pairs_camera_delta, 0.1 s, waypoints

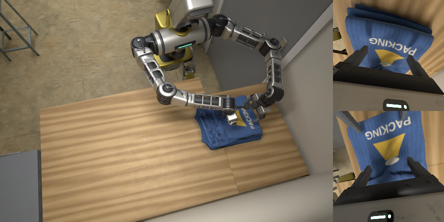R 355 24 1176, 34 27 90, 23 90 -36, 99. L 469 4 1199, -22 41 88, 24 90 -36, 109. Base. Camera 1223, 3 -38 -93

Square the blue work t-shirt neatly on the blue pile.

R: position x=+16 y=+4 z=+10 | L: position x=+17 y=-1 z=+10 rotation rx=-0.1 ry=+0.0 rz=+0.0 grip=+1 | base forward=+0 left=+0 turn_left=+0.0
